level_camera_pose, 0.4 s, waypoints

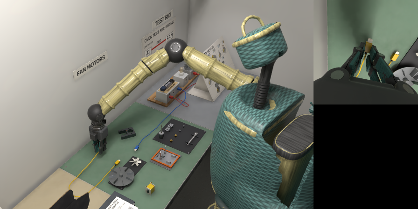R -283 1220 1286, -1 100 0, 85 1 -52, 15. Base. Camera 1276, 0 59 81, 100 -1 0
R429805571499600500585501448015 B500500500

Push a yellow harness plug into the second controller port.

R463794589484599504585515450000
